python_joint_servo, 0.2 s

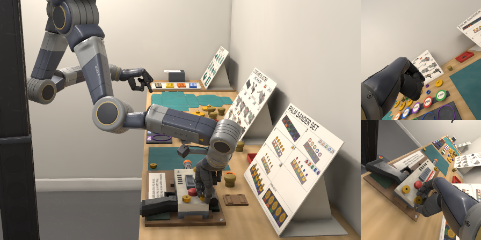R joints 62 39 -36 48 53 -101 -122, 394 -426 64, 1 0 -100, 7 100 0, 22, tips 15 26 124, 24 63 125, 6 62 125, -9 40 65, -22 39 60. L joints 26 -20 16 112 79 -58 -79, 411 274 219, 62 -16 -76, -74 20 -64, 0, tips 21 -44 80, 17 -48 125, 6 -44 74, -10 -40 66, -22 -39 59. Torso joints 796. Base. Camera -35 -1524 614, 30 92 -27, 95 -30 1
right.servo_j([1.086, 0.672, -0.632, 0.834, 0.929, -1.760, -2.126])
right.gripper.move(0.022)
right.move_thumb(0.015, 0.026, 0.124)
right.move_index(0.024, 0.063, 0.125)
right.move_middle(0.006, 0.062, 0.125)
right.move_ring(-0.009, 0.040, 0.065)
right.move_little(-0.022, 0.039, 0.060)
left.servo_j([0.454, -0.354, 0.283, 1.962, 1.371, -1.007, -1.370])
left.gripper.move(0.000)
left.move_thumb(0.021, -0.044, 0.080)
left.move_index(0.017, -0.048, 0.125)
left.move_middle(0.006, -0.044, 0.074)
left.move_ring(-0.010, -0.040, 0.066)
left.move_little(-0.022, -0.039, 0.059)
torso.move(0.796)
base.move(0.000, 0.000, 0.000)

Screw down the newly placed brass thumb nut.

right.servo_j([1.085, 0.672, -0.631, 0.834, 0.928, -1.757, -2.121])
right.gripper.move(0.002)
right.move_thumb(0.017, 0.046, 0.119)
right.move_index(0.023, 0.056, 0.123)
right.move_middle(0.006, 0.054, 0.122)
right.move_ring(-0.009, 0.041, 0.063)
right.move_little(-0.021, 0.039, 0.057)
left.servo_j([0.454, -0.352, 0.283, 1.961, 1.370, -1.008, -1.370])
left.move_thumb(0.021, -0.044, 0.081)
left.move_index(0.017, -0.048, 0.124)
left.move_middle(0.006, -0.044, 0.075)
left.move_little(-0.022, -0.039, 0.060)
